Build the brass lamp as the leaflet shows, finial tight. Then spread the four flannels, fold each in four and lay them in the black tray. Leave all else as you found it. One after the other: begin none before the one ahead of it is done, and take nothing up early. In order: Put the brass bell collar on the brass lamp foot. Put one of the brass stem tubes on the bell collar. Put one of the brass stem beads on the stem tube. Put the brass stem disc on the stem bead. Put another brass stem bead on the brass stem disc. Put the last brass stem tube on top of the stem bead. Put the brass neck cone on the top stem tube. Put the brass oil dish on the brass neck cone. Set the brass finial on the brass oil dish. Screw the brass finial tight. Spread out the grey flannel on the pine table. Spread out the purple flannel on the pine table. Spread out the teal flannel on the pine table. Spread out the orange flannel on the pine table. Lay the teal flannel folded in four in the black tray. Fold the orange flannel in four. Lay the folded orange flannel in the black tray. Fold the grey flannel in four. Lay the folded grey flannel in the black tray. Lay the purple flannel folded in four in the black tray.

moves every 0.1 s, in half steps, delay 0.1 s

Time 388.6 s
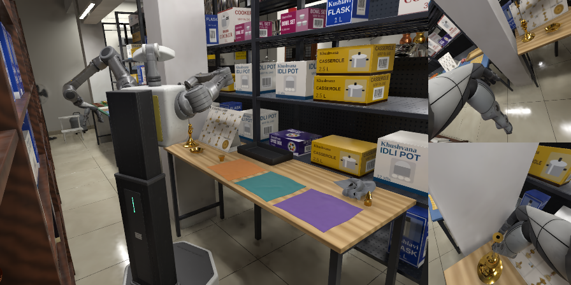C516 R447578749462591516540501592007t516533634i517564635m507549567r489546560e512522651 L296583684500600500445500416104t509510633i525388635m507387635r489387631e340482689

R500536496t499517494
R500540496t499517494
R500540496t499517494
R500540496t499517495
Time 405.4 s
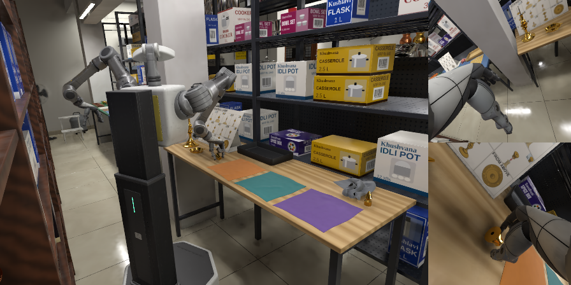C516 R499645658514597480581500558030t513519634i516582635m507547580r489543571e515523649 L296583684500600500445500416104t509510633i525388635m507387635r489387631e340482689

hold
hold
hold
R503498497
hold
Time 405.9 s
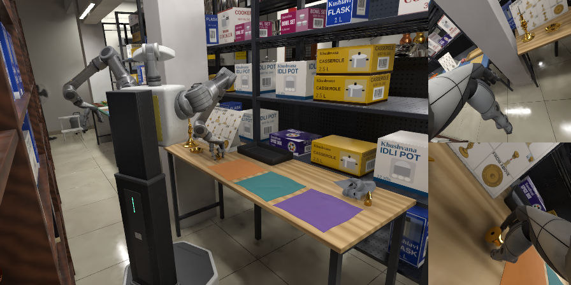C516 R499645658514597480581500558030t513519634i516582635m507547580r489543571e515523649 L296583684500600500445500416104t509510633i525388635m507387635r489387631e340482689

hold
R499500498t501503500i500499500
R499502498t501506500i500496500
Rt501507500i500495500
Ri500495500
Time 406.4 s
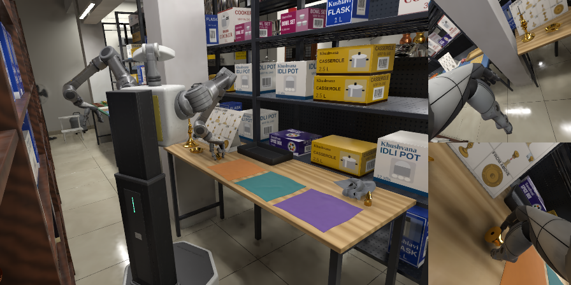C516 R499645658514597480581500558025t514523634i516580635m507547580r489543571e515523650 L296583684500600500445500416104t509510633i525388635m507387635r489387631e340482689

Rt501504500i500495500
Rt501504500i500495500
Rt501504500i500495500
Rt501504500i500495500
